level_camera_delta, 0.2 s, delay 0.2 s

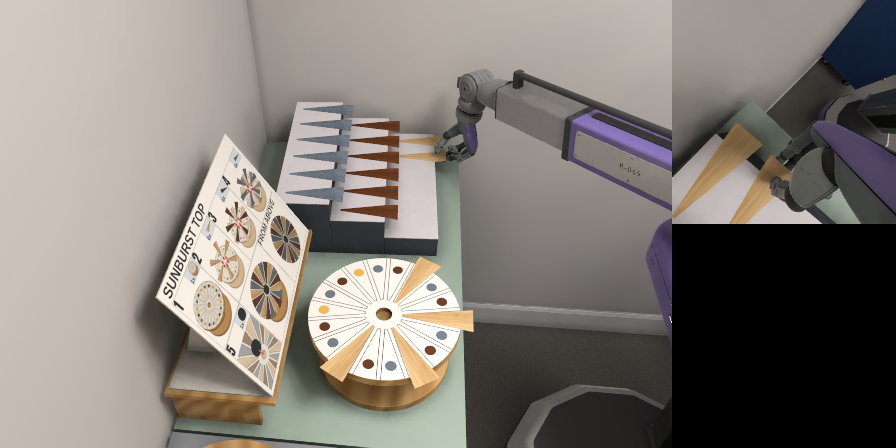R 241 1036 1332, -70 71 6, 71 70 -1, 12, tips 15 34 122, 23 62 123, 6 61 123, -9 31 78, -18 32 70. Base. Camera 1109, -3 69 72, 100 4 0

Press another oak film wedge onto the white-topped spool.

R500500500500500500491t500505500i500498500m500495500r501500500l500501501
